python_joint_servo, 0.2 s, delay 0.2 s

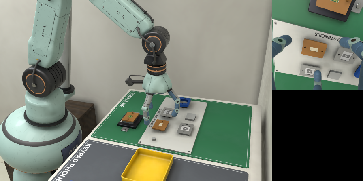R joints -3 4 115 -1 50 -71, 385 17 58, 0 0 -100, 28 96 0, 97, tips 0 -61 147, 46 27 146, -47 27 146. Torso joints 159. Camera 622 -768 552, -33 83 -45, 94 34 -5
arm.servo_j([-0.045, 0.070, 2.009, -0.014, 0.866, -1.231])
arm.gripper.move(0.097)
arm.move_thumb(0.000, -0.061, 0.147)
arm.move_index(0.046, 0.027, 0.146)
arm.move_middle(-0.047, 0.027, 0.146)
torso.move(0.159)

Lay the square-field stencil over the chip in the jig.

arm.servo_j([-0.025, 0.240, 1.759, -0.007, 0.933, -1.420])
arm.gripper.move(0.073)
arm.move_thumb(0.000, -0.047, 0.147)
arm.move_index(0.036, 0.021, 0.146)
arm.move_middle(-0.036, 0.021, 0.146)
